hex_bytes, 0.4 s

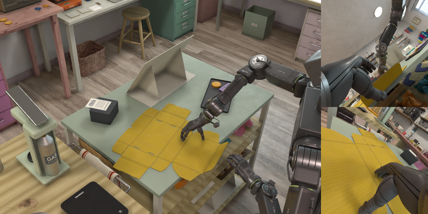R 172 1211 1268, -1 100 -8, -100 -2 -6, 81, tips 13 -11 103, 18 89 104, 2 89 106, -11 90 102, -24 88 86. L 338 1170 1065, -43 56 71, 29 83 -48, 60, tips 13 -3 105, 18 -76 105, 3 -76 105, -10 -76 102, -23 -76 91. Base. Camera 2027, 1 62 78, 100 -1 0

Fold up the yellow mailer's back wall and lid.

8177B68048077F87AC00080080080080080080080280C7FF8008008008008008007FF8087FD7EA7FD80E416800800800800800800800800800800800800800800800800800800
